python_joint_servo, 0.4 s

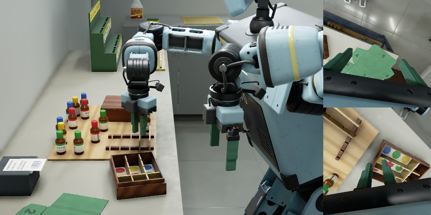R joints 114 29 -98 108 92 -83 38, 436 -91 130, 0 0 -100, -66 75 0, 23. L joints 31 126 -3 127 124 -76 29, 313 399 284, 0 0 -100, 0 100 0, 110. Torso joints 462. Base. Camera 617 1297 761, -17 -92 -37, -98 18 0
right.servo_j([1.991, 0.503, -1.702, 1.894, 1.605, -1.456, 0.661])
right.gripper.move(0.023)
left.servo_j([0.535, 2.201, -0.059, 2.224, 2.170, -1.332, 0.499])
left.gripper.move(0.110)
torso.move(0.462)
base.move(0.000, 0.000, 0.000)

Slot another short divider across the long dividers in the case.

right.servo_j([1.987, 0.644, -1.709, 1.981, 1.591, -1.461, 0.310])
left.servo_j([0.528, 2.200, -0.059, 2.224, 2.167, -1.330, 0.500])
torso.move(0.463)
